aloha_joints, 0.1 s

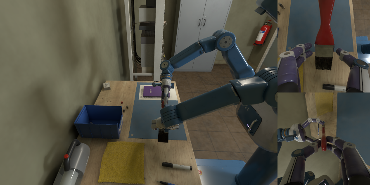R joints 147 4 92 59 -67 59, 588 -57 166, 7 83 -56, -1 -56 -83, 6, tips 0 -12 144, 12 12 146, -12 11 146. L joints 144 -8 85 -136 62 158, 599 51 104, 3 -53 -85, -100 5 -6, 64, tips 0 42 145, 12 -39 147, -12 -39 146. Torso joints 648. Camera 672 555 683, 8 -81 -58, -100 -7 -3
[2.519, -0.134, 1.480, -2.375, 1.076, 2.759, 0.51, 0.000, 0.042, 0.145, 0.012, -0.039, 0.147, -0.012, -0.039, 0.146, 2.572, 0.073, 1.602, 1.033, -1.174, 1.036, 0.05, 0.000, -0.012, 0.144, 0.012, 0.012, 0.146, -0.012, 0.011, 0.146, 0.648]

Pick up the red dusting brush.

[2.519, -0.134, 1.480, -2.375, 1.077, 2.759, 0.59, 0.000, 0.046, 0.145, 0.012, -0.045, 0.147, -0.012, -0.045, 0.146, 2.572, 0.074, 1.603, 1.034, -1.175, 1.034, 0.00, 0.000, 0.020, 0.124, 0.012, -0.013, 0.132, -0.012, -0.017, 0.131, 0.648]
